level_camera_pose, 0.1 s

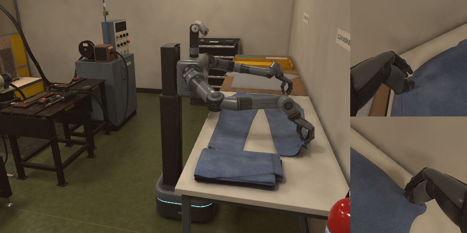R 645 699 1379, 0 100 1, 97 0 -26, 0, tips 17 46 121, 24 58 125, 6 57 124, -13 52 121. L 840 705 2200, 1 100 0, -100 1 -10, 20, tips 16 -29 123, 25 -65 126, 6 -65 125, -14 -64 121. Base. Camera 1590, -1 37 93, 100 2 0
R661675595500600501597500474000t500500500i500500500m500500500r500500500 L710676800501600500400501490020t500500500i500500500m500500500r500500500 B500500500

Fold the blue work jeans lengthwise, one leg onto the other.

Rt504525486i498480492m500492496 L711676799501600500401501490026t500504500i501496499m500496499r499495500
